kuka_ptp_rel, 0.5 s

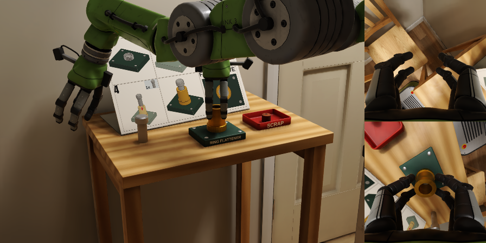R joints -24 6 56 37 43 -123 -82, 530 -1 75, 0 0 -100, -86 52 0, 39, tips 18 -28 147, 18 28 147, -18 28 147, -18 -28 147. L joints 11 -23 90 31 137 93 -80, 553 358 117, 28 32 -91, 75 -66 0, 50, tips 18 33 147, 18 -33 147, -18 -33 147, -18 33 147. Torso joints 722. Base. Camera -423 559 448, 85 -41 -34, -44 -90 -3

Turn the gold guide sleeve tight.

R: PTP_REL {A1 -0.07, A2 1.67, A3 -6.75, A4 7.63, A5 2.31, A6 -4.02, A7 -56.89}
R: GRIP(39.3)
